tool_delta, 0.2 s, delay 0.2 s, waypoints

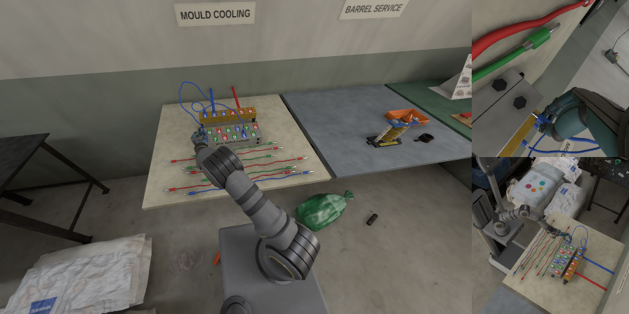R -176 581 626, 33 8 94, -94 -3 33, 7, tips 11 27 104, 19 46 106, 5 47 105. Base. Head -9 52. Camera 675, 0 78 62, 100 0 0

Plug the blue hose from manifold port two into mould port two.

R510499501500501500493t508539476i496478489m498481489 B500500500 E498498
